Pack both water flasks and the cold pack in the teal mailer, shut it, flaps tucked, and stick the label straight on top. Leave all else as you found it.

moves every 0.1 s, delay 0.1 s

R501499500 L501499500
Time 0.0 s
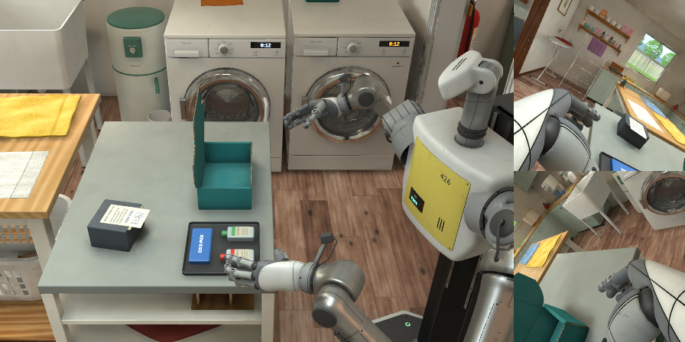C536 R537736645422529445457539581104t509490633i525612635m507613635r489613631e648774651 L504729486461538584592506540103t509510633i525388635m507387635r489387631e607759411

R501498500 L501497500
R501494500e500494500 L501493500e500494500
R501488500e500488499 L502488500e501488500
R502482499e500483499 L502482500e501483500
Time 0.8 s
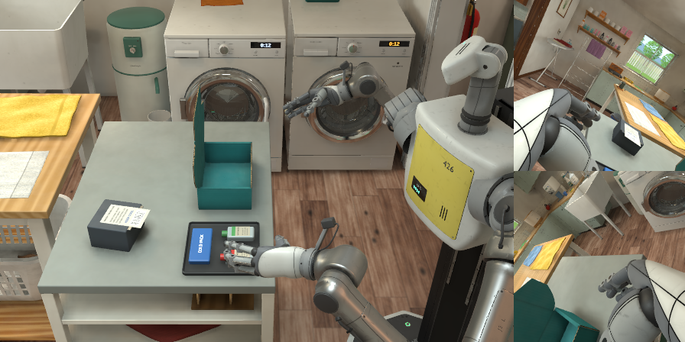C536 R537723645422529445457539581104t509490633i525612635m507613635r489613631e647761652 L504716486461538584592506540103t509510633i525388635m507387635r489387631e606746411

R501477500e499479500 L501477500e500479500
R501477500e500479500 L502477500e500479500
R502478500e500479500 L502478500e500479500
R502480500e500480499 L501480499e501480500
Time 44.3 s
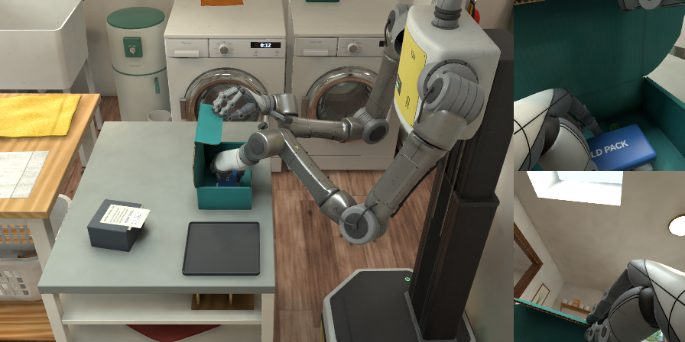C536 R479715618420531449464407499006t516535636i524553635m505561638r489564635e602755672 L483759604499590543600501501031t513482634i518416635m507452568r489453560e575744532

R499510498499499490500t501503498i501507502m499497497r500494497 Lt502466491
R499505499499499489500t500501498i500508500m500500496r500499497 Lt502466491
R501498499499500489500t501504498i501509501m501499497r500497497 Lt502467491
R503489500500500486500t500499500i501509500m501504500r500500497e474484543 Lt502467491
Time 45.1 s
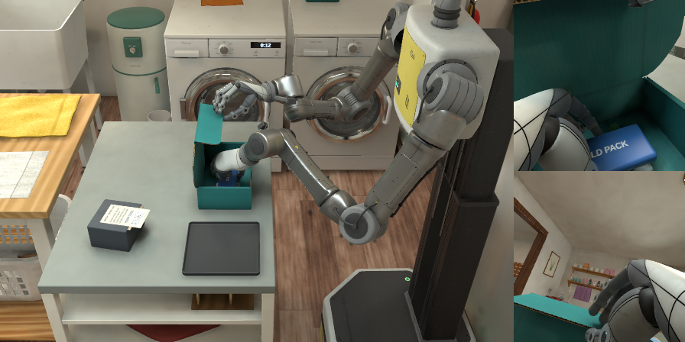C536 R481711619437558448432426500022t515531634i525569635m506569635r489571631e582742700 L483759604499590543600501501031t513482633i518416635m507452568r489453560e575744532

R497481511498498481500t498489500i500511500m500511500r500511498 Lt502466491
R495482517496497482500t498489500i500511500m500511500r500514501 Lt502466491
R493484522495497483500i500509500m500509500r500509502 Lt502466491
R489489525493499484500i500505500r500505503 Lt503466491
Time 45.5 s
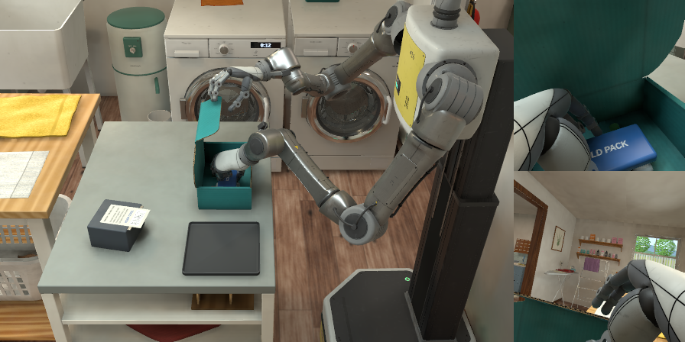C536 R480705624457570443415448500049t513517634i525583635m506583635r489585629e570728712 L483759604499590543600500501031t513482634i518416635m507452568r489453560e575745532

R485495525492501484500t500499500 Lt503466491
R481502525492503484500r500500501 Lt503466491
R479506525492505485500t500501500 Lt503466491
R478507525492506485500e493486509 Lt503466491
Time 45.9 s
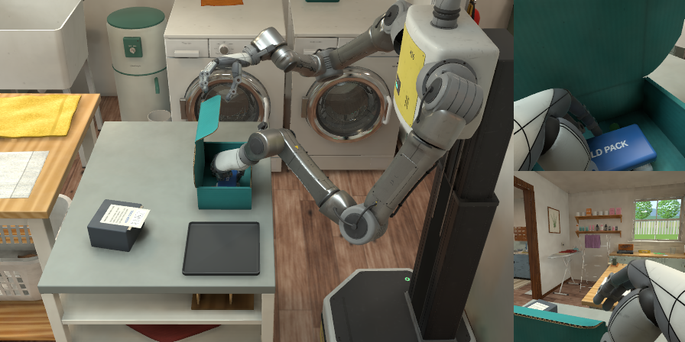C536 R473704635473571435405470506055t513515634i525586635m507586635r489587631e566720719 L483759604499590543600501501031t513482633i518416635m507452568r489453560e575744532

R478508526492507485500e492485508 Lt503466491
R478509526492507486500 Lt503466491
R478511526491508488500 Lt503466491
R477515526491510493500 Lt503466491
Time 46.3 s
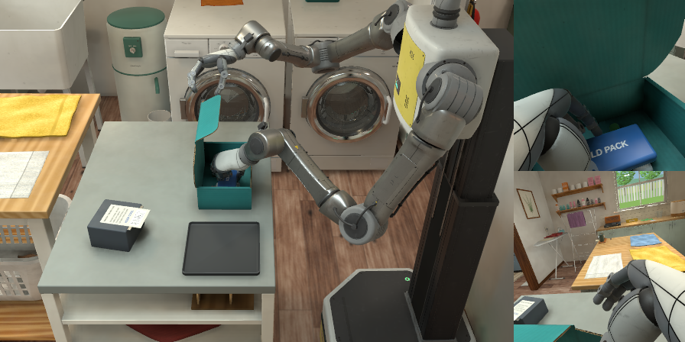C536 R464708646482567428402493518054t513515634i525586635m507586635r489587631e564715722 L483759604499590543600500501031t513482633i518416635m507452568r489453560e575744532

R477519526491512499500 Lt503466491
R477524524490514502500 Lt503466491
R478531519490515504500 Lt503466491
R481539510491514505500 Lt503466491
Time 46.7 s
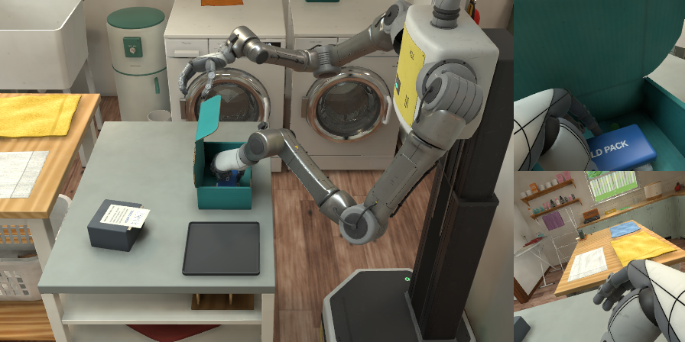C536 R453716657471556423406501535054t513515634i525586635m507586635r489587631e568724716 L483759604499590543600500501031t513482633i518416635m507452568r489453560e575744532

R486543501492513505500 Lt503466491
R492529498495509503500 Lt504466491
R498511497 Lt504466491
R501501498500501501500 Lt504466491
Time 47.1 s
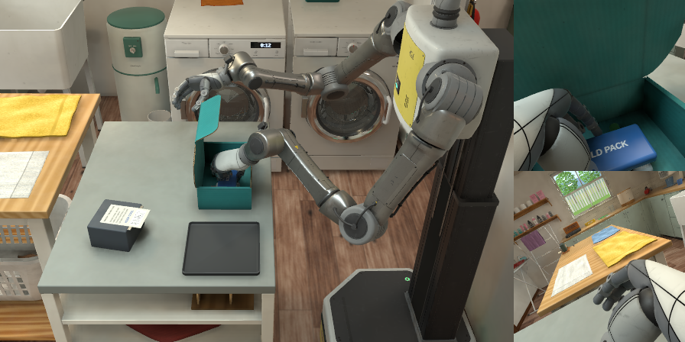C536 R447730658457547423413501549054t513515634i525586635m507586635r489587631e572735705 L483759604499590543600500501031t513482634i518416635m507452568r489453560e575744532

Lt504466491
R501500497 Lt504466491
R501504486 Lt504466491
R504508476 Lt504466491
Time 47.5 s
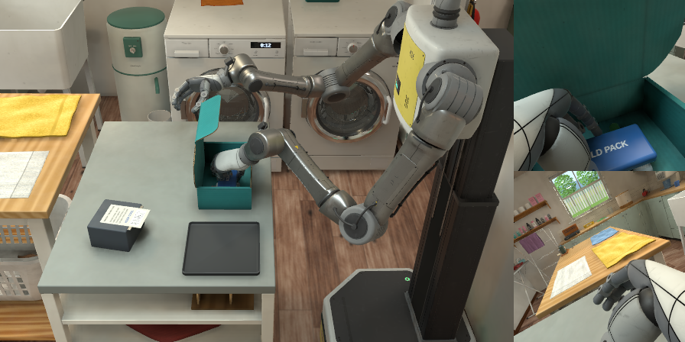C536 R447730657457547423413500549054t513515634i525586635m507586635r489587631e573736703 L483759604499590543600500501031t513482633i518416635m507452568r489453560e575744532

R511508477 Lt504466491
R518505485 Lt504466491
R526504494500501500500 Lt504466491
R531503497e526511501 Lt504466491
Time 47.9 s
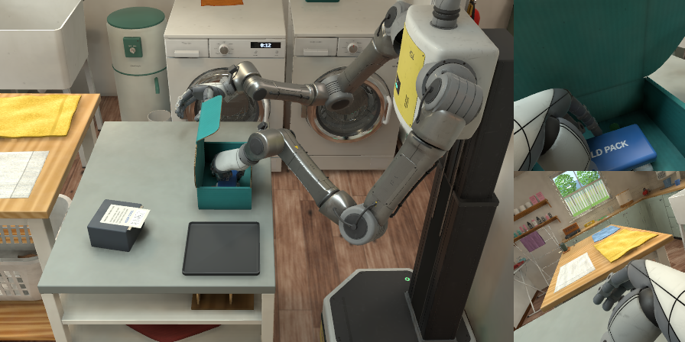C536 R452733650457547423413500549053t513516634i525586635m507586635r489587631e579741698 L483759604499590543600500501031t513482633i518416635m507452568r489453560e575744532

R533503495500503500500e528513495 Lt504466491
R531503491500504500500t500498500e526515488 Lt504466491
R524501486500500500500t500497500 Lt505466491
R516498482500494500500 Lt505466491
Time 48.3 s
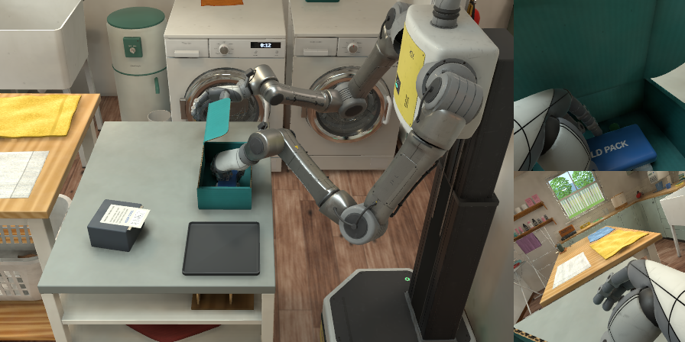C536 R466735648453547425415500553052t513518634i525586635m507586635r489587631e589747696 L483759604499590543600501501031t513482633i518416635m507452568r489453560e575745532

R507494482500488500500t499496500 Lt505467491
R500491482500483500500t499495500 Lt505467491
R497490482500482500500t499494500 Lt505466491
R496491483500483500500t500499500i500498500m500498500r500498500 Lt505466491
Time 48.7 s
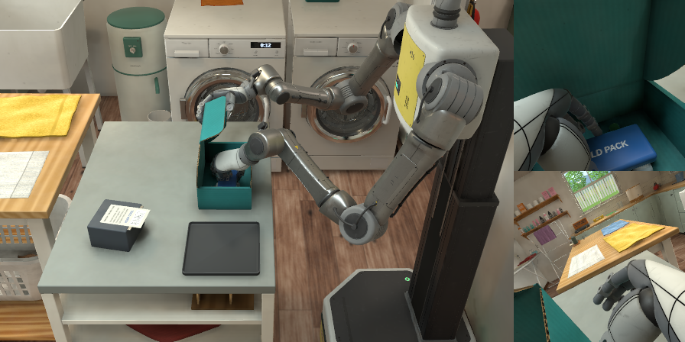C536 R469732640468547418407500536053t513517634i525586635m507586635r489587631e584740706 L483759604499590543600501501031t513482633i518416635m507452568r489453560e575744532

R496493483500485500500t501504500i500495500m500495500r500495500 Lt505466491
R496495484500489500500r500495500 Lt505466491
R497497485500493500500t501504500i500495500m500495500r500495500 Lt505466491
R497499485500496500500t501504500i500495500m500495500r500495500 Lt505466491
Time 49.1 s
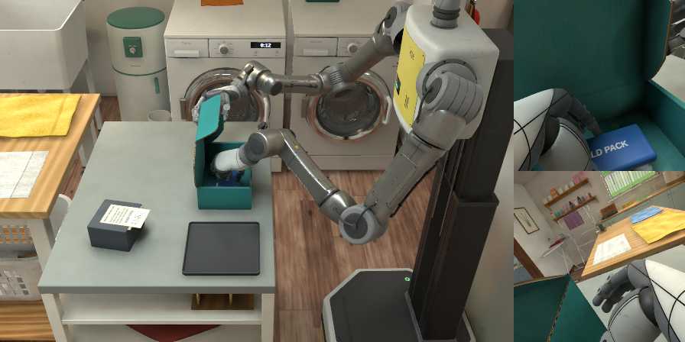C536 R468730633484547413402500517046t513519634i525581635m506582635r489583631e575732712 L483759604499590543600501501031t513482633i518416635m507452568r489453560e575745532

R497499487500498500500i500495500m500495500r500495500 Lt505466491
R497499489t500503500i500495500m500495500r500495500 Lt505466491
R497500490500501500500t500503500i500495500m500495500r500495500
R498500491500502500500t500503500i500495500m500495500r500495500
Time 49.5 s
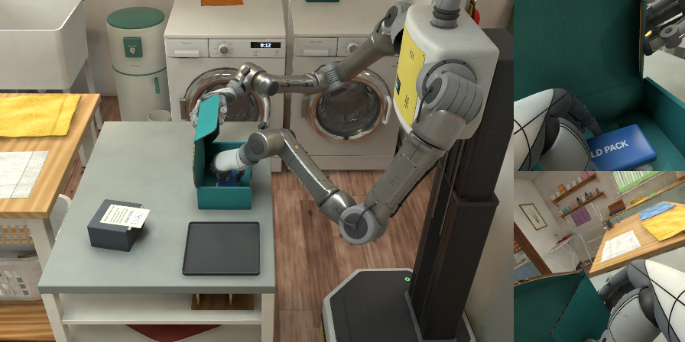C536 R466730628487547413401500514036t514523634i525575635m506575635r489576631e573733709 L483759604499590543600501501031t513482633i518416635m507452568r489453560e575745532

R498500493500502500500t500498500i500495500m500495500r500495500
R498500494500502500500i500495500m500495500r500495500
R497500494500503500500i500495500m500495500r500500499
R497501495500503500500i500495500m500495500r500502500
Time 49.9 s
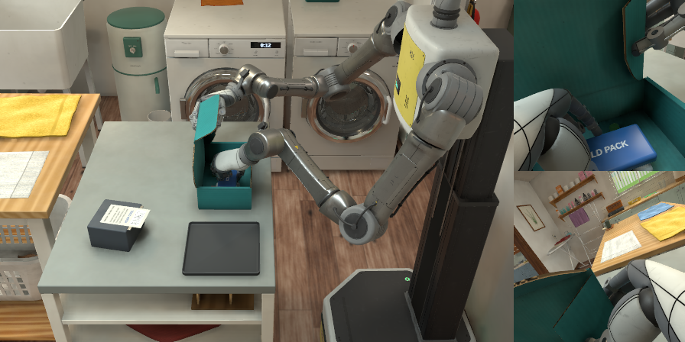C536 R465730625485547413401500517031t514522634i525569635m506570635r489571632e572735705 L483759604499590543600501501031t513482633i518416635m507452568r489453560e575745532

R498501495500503500500i500495500m500495500
R498500496i500495500m500495500
R498500496500502500500i500494500m500500499
R498500496500503500500i500494500m500501500
